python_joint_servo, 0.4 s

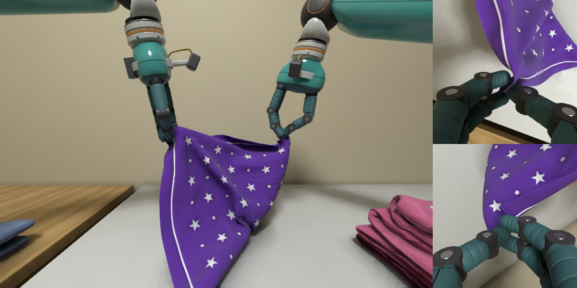R joints 97 54 -46 84 87 -96 -12, 595 -147 208, 15 22 -96, 46 85 26, 0, tips 0 -3 144, 12 3 146, -12 2 146. L joints 105 56 -59 99 -89 91 -97, 533 90 208, 18 -15 -97, -95 -27 -13, 0, tips 0 8 144, 12 -3 147, -12 -2 146. Torso joints 424. Base. Head 0 6. Camera 194 0 220, 99 0 -10, 0 -100 0
right.servo_j([1.687, 0.944, -0.802, 1.464, 1.513, -1.682, -0.206])
right.gripper.move(0.000)
right.move_thumb(0.000, -0.003, 0.144)
right.move_index(0.012, 0.003, 0.146)
right.move_middle(-0.012, 0.002, 0.146)
left.servo_j([1.832, 0.972, -1.025, 1.736, -1.558, 1.596, -1.700])
left.gripper.move(0.000)
left.move_thumb(0.000, 0.008, 0.144)
left.move_index(0.012, -0.003, 0.147)
left.move_middle(-0.012, -0.002, 0.146)
torso.move(0.424)
base.move(0.000, 0.000, 0.000)
head.move(0.001, 0.101)

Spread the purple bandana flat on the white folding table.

right.servo_j([1.707, 0.981, -0.752, 1.553, 1.548, -1.716, 0.116])
right.move_thumb(0.000, 0.022, 0.127)
right.move_index(0.012, -0.018, 0.133)
right.move_middle(-0.012, -0.021, 0.133)
left.servo_j([1.873, 1.009, -0.988, 1.752, -1.526, 1.632, -1.778])
left.move_thumb(0.000, -0.019, 0.127)
left.move_index(0.012, 0.021, 0.133)
left.move_middle(-0.012, 0.019, 0.134)
